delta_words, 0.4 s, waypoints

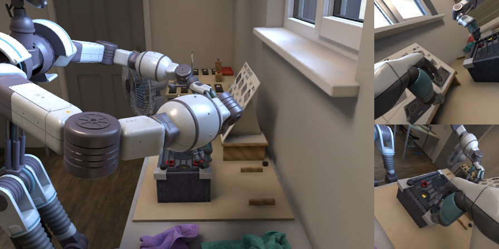R 40 566 1105, 0 100 4, -39 -4 92, 29, tips 21 33 153, 34 83 155, 9 82 154. L 93 554 1547, 31 88 -35, -57 47 67, 58, tips 22 -18 153, 34 -97 155, 9 -97 155. Base. Camera 1588, -1 37 93, 100 3 0

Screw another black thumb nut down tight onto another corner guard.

R right 2 down 6 away 1 tipnear 1 ccw 50 open 1t500500500i500501500m500501500 L right 0 tipaway 0 close 1t500500500i500500500 B500500500
